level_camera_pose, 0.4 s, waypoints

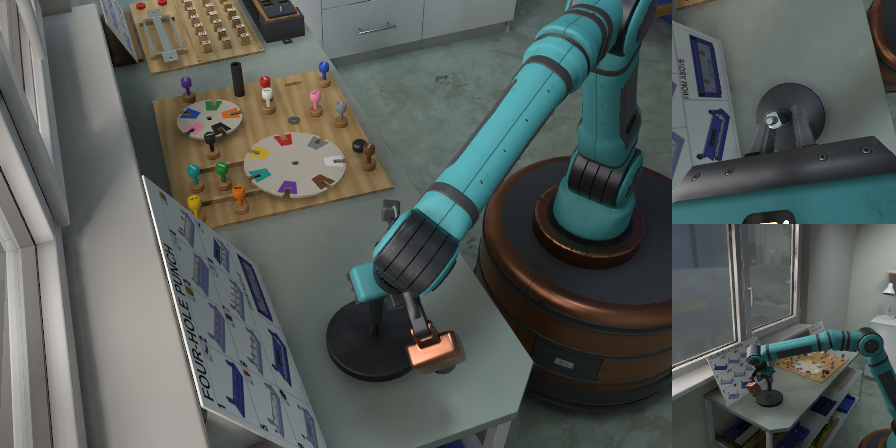R 44 825 699, -17 86 48, 94 0 35, 23. Camera 956, -2 70 71, 100 2 0
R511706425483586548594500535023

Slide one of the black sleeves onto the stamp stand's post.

R511717425483586547594500535000
